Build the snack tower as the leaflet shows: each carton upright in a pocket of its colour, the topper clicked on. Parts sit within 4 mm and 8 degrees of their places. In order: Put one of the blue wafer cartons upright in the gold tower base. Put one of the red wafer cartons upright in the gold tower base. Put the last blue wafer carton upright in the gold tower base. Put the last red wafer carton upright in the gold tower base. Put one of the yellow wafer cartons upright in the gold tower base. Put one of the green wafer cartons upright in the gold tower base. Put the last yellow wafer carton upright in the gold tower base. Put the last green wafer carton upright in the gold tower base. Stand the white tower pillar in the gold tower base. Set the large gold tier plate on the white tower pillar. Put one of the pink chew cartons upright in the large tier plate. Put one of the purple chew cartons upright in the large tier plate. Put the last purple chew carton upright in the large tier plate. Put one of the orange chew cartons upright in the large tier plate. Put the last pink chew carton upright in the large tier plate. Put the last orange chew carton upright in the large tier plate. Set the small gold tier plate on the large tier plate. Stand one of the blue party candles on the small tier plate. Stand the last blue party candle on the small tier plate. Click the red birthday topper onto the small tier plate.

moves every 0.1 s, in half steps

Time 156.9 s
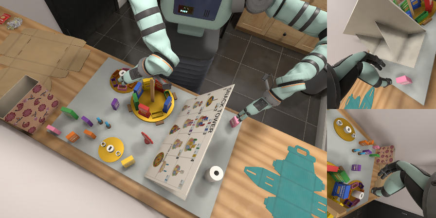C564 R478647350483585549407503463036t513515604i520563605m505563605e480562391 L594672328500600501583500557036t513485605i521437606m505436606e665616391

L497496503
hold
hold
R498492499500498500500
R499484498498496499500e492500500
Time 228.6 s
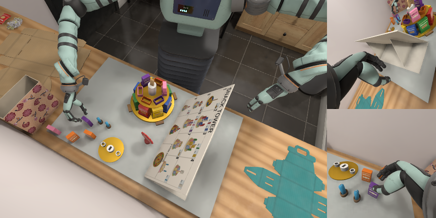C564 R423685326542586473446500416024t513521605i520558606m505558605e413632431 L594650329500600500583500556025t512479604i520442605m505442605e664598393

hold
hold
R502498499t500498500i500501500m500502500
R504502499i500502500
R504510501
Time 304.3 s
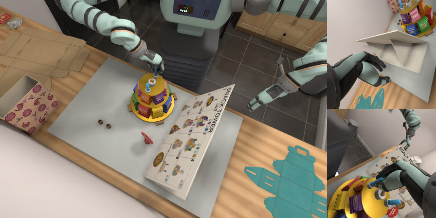C564 R500653367505600502596495473005t513531605i520549605m505548605e417614414 L594650329500600500583500556025t512479604i520442605m505442605e664598393

hold
R499500502
hold
hold
Rt500503499i500498499m500499499
R499496502t500499500i500499500m500499500
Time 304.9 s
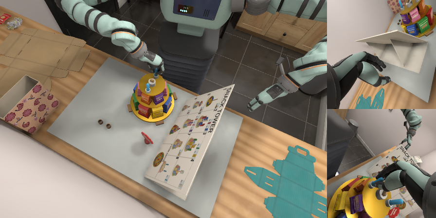C564 R500654367506600502596495473005t513531605i520549605m505548605e417614414 L594650329500600500583500556025t512479604i520442605m505442605e664598393

Ri500501500m500501500
R499496502t500499500i500502500m500502500
R499494502t500498500i500503500m500503500
R499492502t500497500i500503500m500503500
R501490502t500493500i500506500m500506500
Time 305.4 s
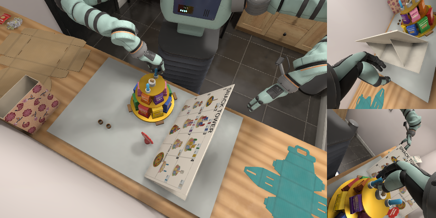C564 R500654367505600502596495473010t513529605i520552605m505551605e417614414 L594650329500600500583500556025t512479604i520442605m505442605e664598393

R501482502i500504500
R502456501500502500500
R504436493500508500500
R511450474499526502500
R520476456499542502500
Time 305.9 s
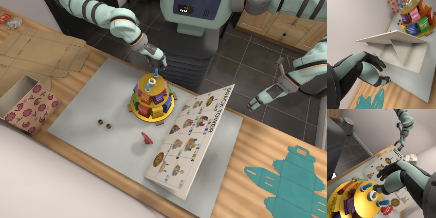C564 R502643364505600502593496464021t513522605i520556605m505556605e419608412 L594650329500600500583500556025t512479604i520442605m505442605e664598393

R524502446498550499500
R521520443498552501500
R519528445498554501500
R514530446498554501500
R508530446499554502500
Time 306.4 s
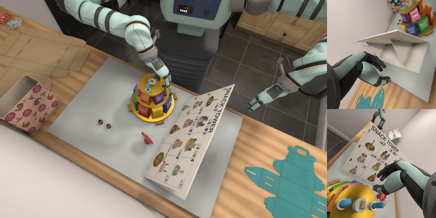C564 R507649348504600499565497424021t513522605i520556605m505556605e426607402 L594650329500600500583500556025t512479604i520442605m505442605e664598393

R503530447499554502500
R499532448498554501500
R495532447498554501500
R491530446499556502500
R487530447499556502500
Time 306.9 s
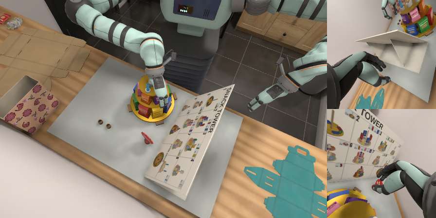C564 R507657332502600499519498402021t513522605i520556605m505556605e436609392 L594650329500600500583500556025t512479604i520442605m505442605e664598393

R483532448499554502500
R478532449499554502500
R476530450499554502500
R471532451500554500500
R467532452500552500500
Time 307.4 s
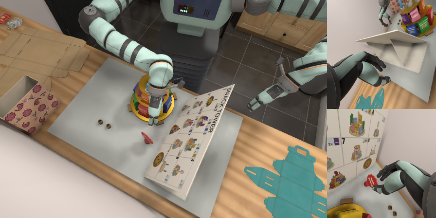C564 R502666318501600499469500405021t513522605i520556605m505556605e447613384 L594650329500600500583500556025t512479604i520442605m505442605e664598393

R467530454499550502500
R469528459499546502500
R471528468500540500500
R480530480500526500500
R490530491499512502500
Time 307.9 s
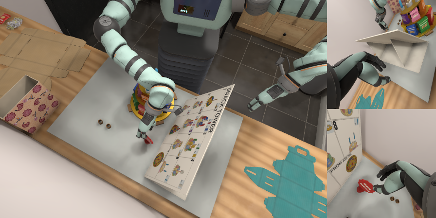C564 R495674307500600500436500423021t513522605i520556605m505556605e458617380 L595650329500600500583500556025t512479604i520442605m505442605e665598393

R494520498499506502500
R497508503
R497502503
hold
hold
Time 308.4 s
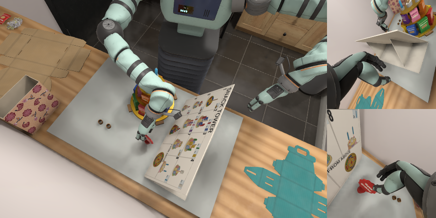C564 R494678306500600500433500425021t513522605i520556605m505556605e460619379 L594650329500600500583500556025t512479604i520442605m505442605e665598393

hold
Re505482497
Re512458493
R499496504e516444494
Re522444493
